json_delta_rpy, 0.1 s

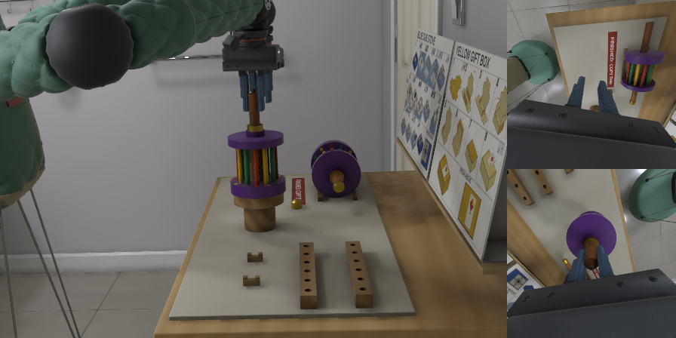R 690 -187 274, 0 -1 -100, -96 26 0, 20. L 720 111 241, 0 0 -100, 92 -39 0, 25. Camera 647 -1591 509, 2 97 -26, 100 -4 -5

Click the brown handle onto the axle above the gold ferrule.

{"right": {"position": {"x": -0.5, "y": 0.4, "z": -2.7}, "grip": 0.01}, "left": {"position": {"x": 0.0, "y": 0.1, "z": 0.0}}}
